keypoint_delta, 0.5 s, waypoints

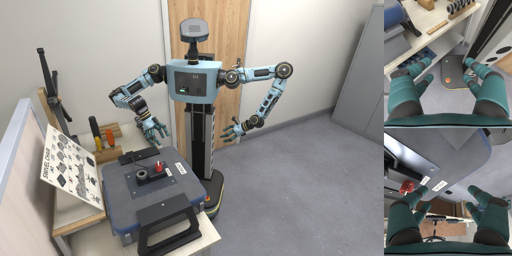R -177 652 949, 49 85 -21, 39 1 92, 72, tips 18 -44 131, 19 44 131, -19 44 131, -19 -44 131. L 194 764 1145, -75 60 28, 35 0 94, 59, tips 19 38 131, 19 -37 131, -19 -37 131, -19 37 131. Base. Camera 1635, -1 52 85, 100 2 0

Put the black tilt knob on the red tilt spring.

R500569500498499496502499505t500500500i500500500m500500500r500500500 L500568500501500504498500496t500500500i500499500m500500500r500500500 B500500500
